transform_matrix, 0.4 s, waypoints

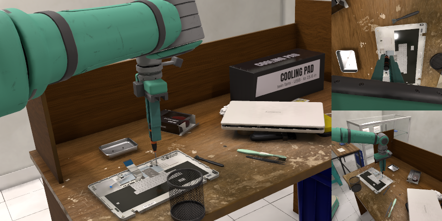R 808 5 853, -1 2 -100, -81 -59 0, 14. Camera -182 -339 1323, 89 28 -36, 26 -96 -9
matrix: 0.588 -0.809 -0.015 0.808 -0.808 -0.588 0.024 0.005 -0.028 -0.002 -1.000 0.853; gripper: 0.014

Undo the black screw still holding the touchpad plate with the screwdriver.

matrix: -0.278 -0.961 0.003 0.804 -0.960 0.278 0.027 0.005 -0.026 0.004 -1.000 0.853; gripper: 0.005
